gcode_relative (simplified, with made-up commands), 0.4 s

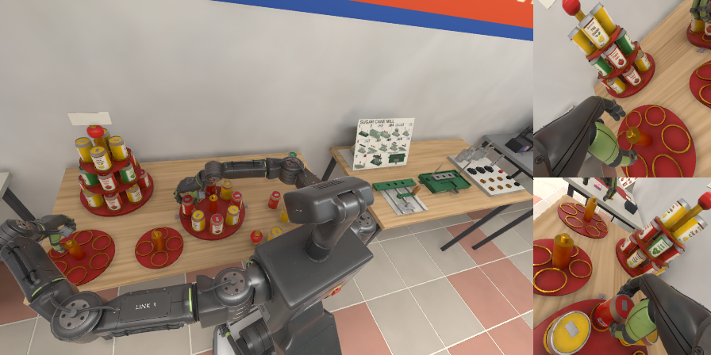R 528 184 101, 0 0 -100, 61 80 0, 44, tips 16 16 124, 24 75 125, 6 75 125, -10 42 57, -22 41 53. L 505 595 139, -1 0 -100, -94 34 1, 64, tips 15 -7 125, 24 -86 126, 7 -86 125, -10 -40 66, -21 -39 59. Base. Camera -124 352 972, 53 -46 -71, -50 -85 17

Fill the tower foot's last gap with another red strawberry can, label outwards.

T1 G91 G1 X0.4 Y-1.1 Z-10.9 A-0.1 B0.0 C0.5 S28.9
T2 G91 G1 X0.0 Y0.0 Z0.0 A0.0 B0.0 C0.0 S63.9
